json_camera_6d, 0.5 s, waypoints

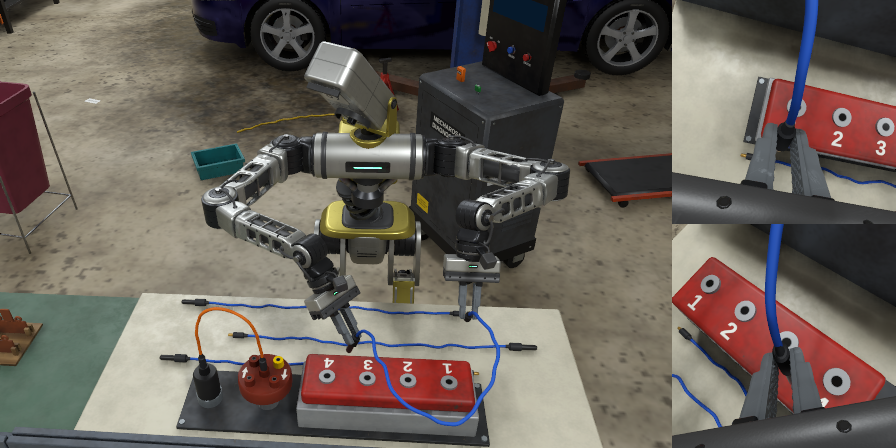R 35 243 1300, 44 89 13, -70 43 -57, 13. L 281 188 1272, -2 99 17, -100 -3 7, 14. Base. Camera 1185, -2 -81 -58
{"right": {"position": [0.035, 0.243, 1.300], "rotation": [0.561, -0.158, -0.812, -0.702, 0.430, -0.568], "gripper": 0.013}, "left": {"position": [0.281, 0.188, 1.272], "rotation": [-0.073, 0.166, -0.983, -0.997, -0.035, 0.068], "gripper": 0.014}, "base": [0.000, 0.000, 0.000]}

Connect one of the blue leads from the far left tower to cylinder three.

{"right": {"position": [0.034, 0.262, 1.306], "rotation": [0.559, -0.176, -0.810, -0.699, 0.426, -0.575], "gripper": 0.000}, "left": {"position": [0.282, 0.210, 1.276], "rotation": [-0.073, 0.190, -0.979, -0.997, -0.032, 0.068], "gripper": 0.000}, "base": [0.000, 0.000, 0.000]}
